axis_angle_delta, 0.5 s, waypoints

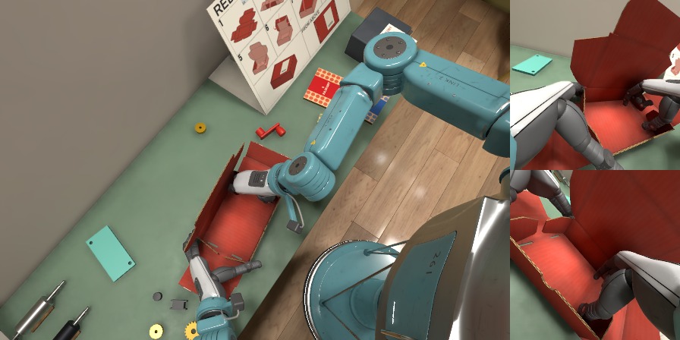R 506 -58 16, 1 1 -100, 99 15 1, 37, tips 14 11 124, 15 82 125, 6 44 73. L 502 66 32, -16 -82 -56, -98 7 18, 96, tips 16 31 112, 22 -123 112, 4 -124 113. Base. Camera 417 109 770, 13 -29 -95, -91 -42 0

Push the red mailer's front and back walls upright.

right position: -0.2 -0.2 -1.2; rotation: -0.83 0.55 0.06 0.4; gripper: 3.8; thumb: 0.1 -0.2 0.0; index: 0.0 0.2 0.0; middle: 0.0 0.0 0.0
left position: 0.3 -0.3 0.2; rotation: 0.36 0.67 0.64 1.9; thumb: -0.1 -0.3 0.1; index: 0.0 0.2 0.2; middle: 0.0 0.1 0.1
base: 0.0 0.0 0.0
